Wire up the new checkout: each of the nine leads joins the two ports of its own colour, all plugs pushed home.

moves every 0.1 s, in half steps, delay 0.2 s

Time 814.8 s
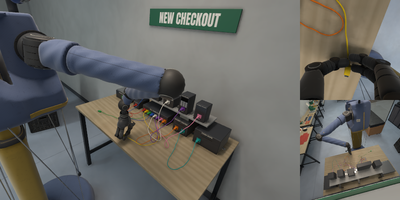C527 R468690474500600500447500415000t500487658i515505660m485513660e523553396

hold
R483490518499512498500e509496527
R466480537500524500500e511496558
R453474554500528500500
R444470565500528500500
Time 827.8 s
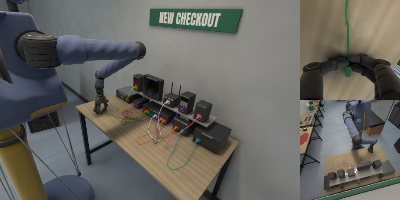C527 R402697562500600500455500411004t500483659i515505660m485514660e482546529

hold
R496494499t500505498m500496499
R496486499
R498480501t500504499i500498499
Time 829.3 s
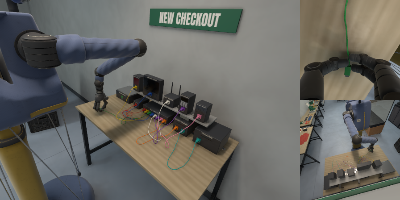C527 R402691562500600500455500411001t500486658i515505660m485513660e483541529

R504484518500524500500
R510468537500546500500
R517454551500554500500i500498499m500497499
R520448565500556500500t500503499e505476496
R523450577500558500500i500497499e499480503
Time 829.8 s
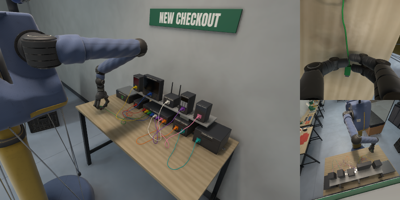C527 R404685569500600500433500426001t500486658i515505660m485513660e485540527

R523460583500558500500t500504498m500496498
R525476589500558500500t500505497i500497498
R528490590499556498500i500496498m500495498e481514519
R529502592499556498500e474520523
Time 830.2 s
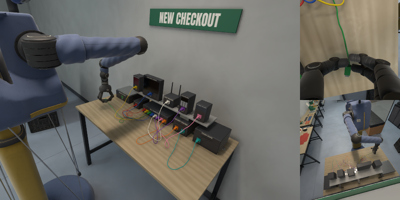C527 R410677587499600500408499461001t500486659i515505660m485513660e484538528

R529508592502556499500
R529516585502556499500
R529532575502556499500
R530534559501556497500
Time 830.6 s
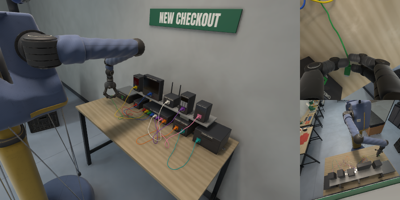C527 R416679606499600499400499503000t500486658i515504660m485513660e478544533

R527538537501556497500
R518532521502556499500e495544497
R513520513501554497500
R507510508499544492500
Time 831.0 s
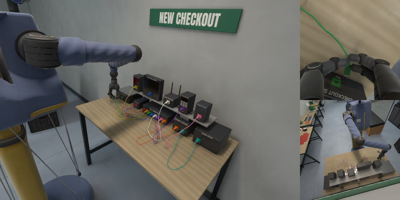C527 R422687616499600499410500544000t500486658i515504660m485513660e475554534

R503504508496530489500
R501500508497516492500
R503500509499506496500t500504498i500499499m500496499
R506498504t500502499m500497499
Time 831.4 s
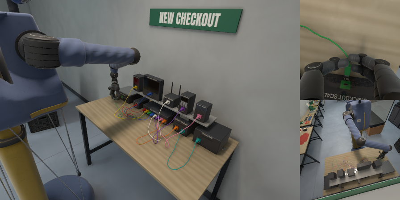C527 R424689618504600497424505565000t500486658i515504660m485513660e471558537

hold
Rt500503499
hold
R498496501
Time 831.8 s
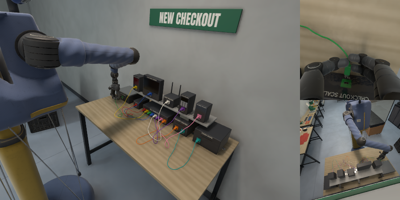C527 R425689619504600497424506565000t500486659i515504660m485513660e471558537

R508492510501496496500
R515488520502492493500
R515492518
R509500509
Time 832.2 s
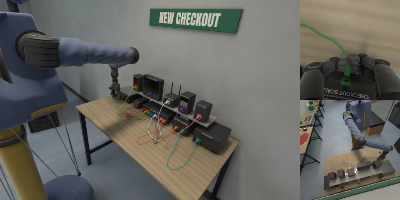C527 R427688621507600497423507563000t500486659i515504660m485513660e470556538

R507506508
R504506507502500499500
R502502506
R503496503
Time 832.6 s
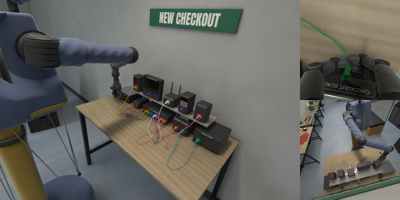C527 R429689623507600498422507563000t500486659i515504660m485513660e469557539

hold
Rt500504498i500498499m500496498
hold
Rt500505497i500497498m500495498
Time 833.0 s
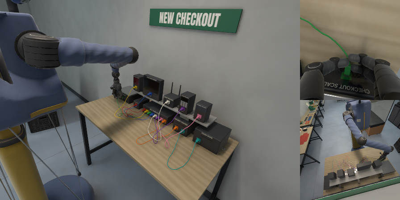C527 R429689624507600498422507562000t500486659i515504660m485513660e469557539

hold
hold
R504498505t500508495i500495497m500492496
R507496508t500512493i500492495m500489494
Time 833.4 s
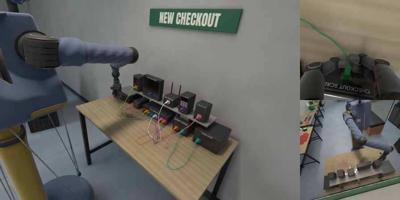C527 R429689624507600498422507562000t500487658i515504659m485513660e469557539

R508496510i500492495
R510496511
R513496513
R515496514
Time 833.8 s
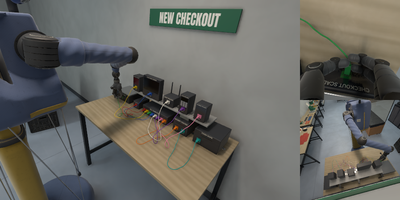C527 R430688625507600498422507562000t500488658i515504659m485513660e468557539

hold
R514498510
hold
hold
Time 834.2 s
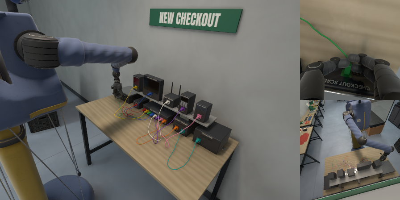C527 R431688625507600498422507562000t500488658i515503659m485513661e468557539

hold
R507496508t500508496i500495497m500491496
R504496505t500496502i500511505m500505503
R501496502t500480507i500530509m500521507
R498496501t500475509i500531510m500526508
R496494499t500472507i500528506m500523506
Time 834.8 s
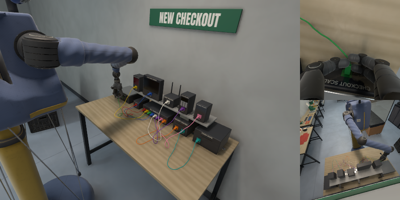C527 R431688625508600499422507563002t500487659i515507661m485515662e469557539

R491490499t500484503m500512502e494492506
R490480495t500494500i500508500
R486474490m500501500
R475476475501500508500
